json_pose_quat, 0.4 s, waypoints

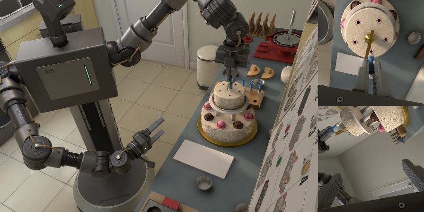R 364 321 961, -48 86 18, -36 0 -93, 110. L 372 605 1131, 0 0 -100, 65 76 0, 8. Base. Camera 1135 226 1758, -74 10 -66, 22 97 -10
{"right": {"position": [0.364, 0.321, 0.961], "rotation": [0.703, -0.638, -0.059, 0.308], "gripper": 0.110}, "left": {"position": [0.372, 0.605, 1.131], "rotation": [0.002, 0.348, 0.937, 0.001], "gripper": 0.008}, "base": [0.000, 0.000, 0.000]}

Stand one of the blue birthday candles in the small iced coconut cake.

{"right": {"position": [0.364, 0.320, 0.962], "rotation": [0.703, -0.639, -0.058, 0.307]}, "left": {"rotation": [0.001, 0.350, 0.937, 0.001], "gripper": 0.000}, "base": [0.000, 0.000, -0.001]}
